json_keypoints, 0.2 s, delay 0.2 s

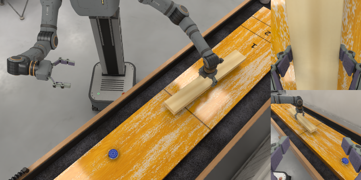R 601 -14 415, -4 96 -28, 100 4 0, 106. L 366 676 64, -14 17 -98, 76 65 0, 89. Camera 1157 302 1216, -52 -4 -85, -5 100 -2
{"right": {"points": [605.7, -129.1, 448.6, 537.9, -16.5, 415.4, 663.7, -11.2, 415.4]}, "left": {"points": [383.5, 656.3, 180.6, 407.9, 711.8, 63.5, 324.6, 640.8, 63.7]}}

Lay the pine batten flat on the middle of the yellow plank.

{"right": {"points": [605.5, -130.6, 448.5, 537.8, -18.0, 415.4, 663.6, -12.7, 415.4]}, "left": {"points": [451.4, 596.4, 183.3, 479.1, 645.1, 66.1, 396.3, 589.5, 65.9]}}
